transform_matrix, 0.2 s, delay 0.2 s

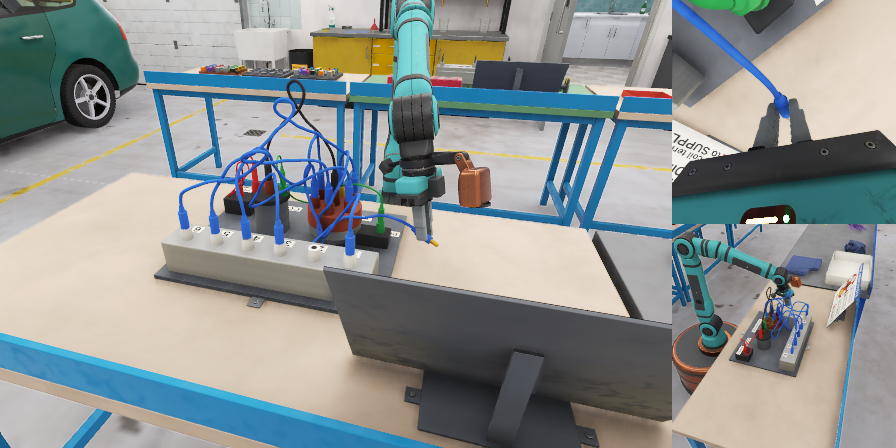R 597 155 66, 16 21 -96, -95 30 -9, 15. Base. Camera 1303 219 485, -81 -29 -50, -34 94 0
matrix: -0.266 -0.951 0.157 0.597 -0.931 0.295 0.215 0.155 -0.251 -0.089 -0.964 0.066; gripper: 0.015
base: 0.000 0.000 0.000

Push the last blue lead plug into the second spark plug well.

matrix: 0.016 -0.999 0.034 0.633 -0.989 -0.020 -0.146 0.132 0.146 -0.031 -0.989 0.184; gripper: 0.000
